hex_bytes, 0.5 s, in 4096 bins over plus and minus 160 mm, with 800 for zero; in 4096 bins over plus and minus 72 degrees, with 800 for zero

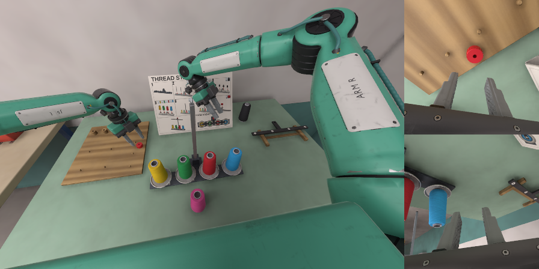R 68 368 458, 54 77 -32, 51 0 86, 32. L -300 476 398, 17 98 -5, 59 -6 80, 42. Base. Camera 1317, 0 74 67, 100 0 0

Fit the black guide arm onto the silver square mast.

707ACE98A6AC86363EB628DC82F90183C8EB7E19F5800800800
